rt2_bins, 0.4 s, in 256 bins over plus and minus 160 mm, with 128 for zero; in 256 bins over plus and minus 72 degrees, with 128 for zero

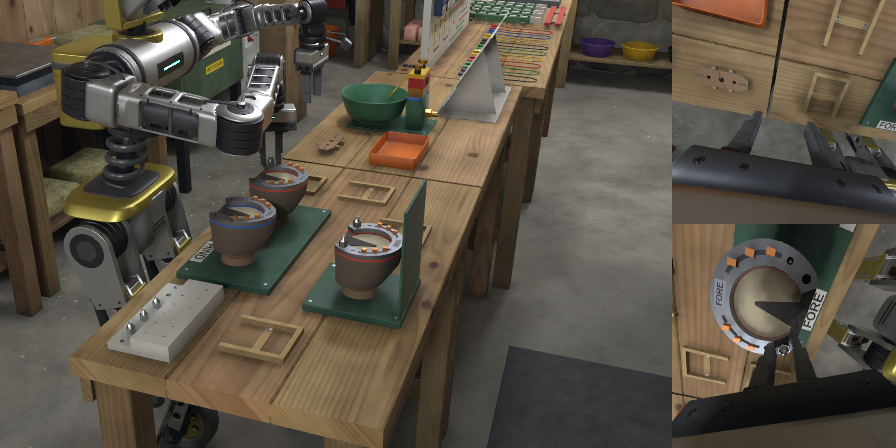R 300 77 1003, 0 0 -100, -89 -46 0, 23. L 300 390 1063, 0 0 -100, -7 -100 0, 60. Base. Camera 864 -1457 1653, -23 87 -44, 96 27 2

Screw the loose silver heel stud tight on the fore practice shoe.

0 128 128 128 128 128 189 202 128 128 128 128 128 128 117 128 128 128
